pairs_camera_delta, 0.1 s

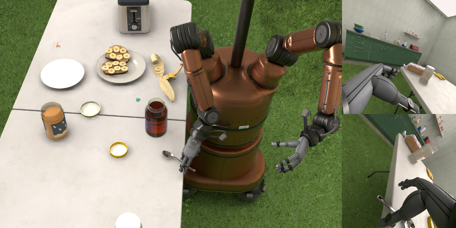R 73 188 1654, -10 63 77, -55 61 -57, 81, tips 13 -9 103, 20 88 104, 5 89 105, -8 34 55. L 358 139 1443, -95 22 22, 0 -72 70, 81, tips 13 10 103, 18 -89 104, 3 -89 105, -11 -90 102. Camera 1399, 3 -66 -75

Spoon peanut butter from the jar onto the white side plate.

R: position x=+7 y=-5 z=+4 rotation rx=-4.2 ry=-2.5 rz=+2.6 grip=-23 thumb thumb_x=+0 thumb_y=+15 thumb_z=+1 index index_x=+0 index_y=-15 index_z=+1 middle middle_x=+0 middle_y=-12 middle_z=+0 ring ring_x=+0 ring_y=+0 ring_z=+0 | L: position x=+0 y=+0 z=+0
